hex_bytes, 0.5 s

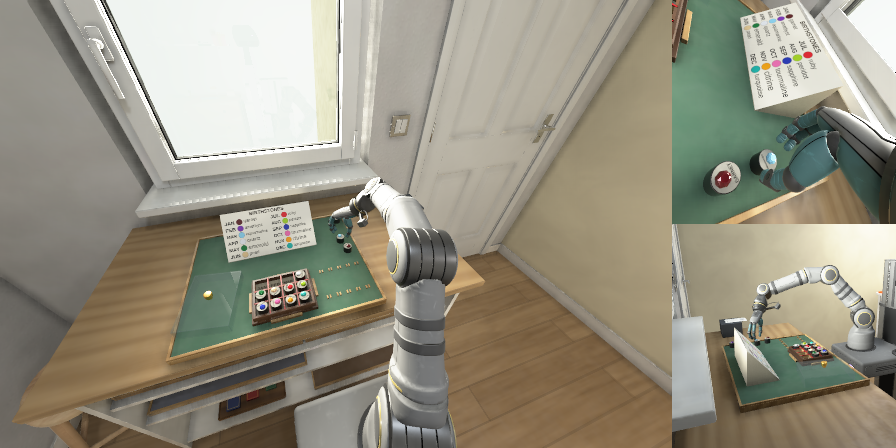R 16 507 586, -2 100 1, -88 -3 47, 38, tips 13 14 104, 18 65 106, 3 64 105. Base. Camera 569, 0 63 78, 100 0 0

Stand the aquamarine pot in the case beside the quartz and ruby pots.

7EE7F58A680080080088B800800800800800800800800800800800800
